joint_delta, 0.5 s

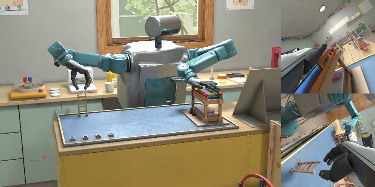R joints 96 127 -65 109 141 -86 -102, 286 -503 163, 43 -6 -90, 14 99 0, 25, tips 15 27 124, 24 66 125, 7 67 125. L joints 122 12 -111 113 34 -92 123, 592 14 106, 53 -4 -84, -83 -20 -52, 30, tips 55 -104 75, 27 -143 97, 4 -153 102. Torso joints 175. Base. Camera 2159 -974 591, -89 38 -24, 39 92 -1

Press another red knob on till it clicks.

R498495504499499501504504t500493502i499510502m500493495 L488490473503453483530499i500500501m500500499 B500500500
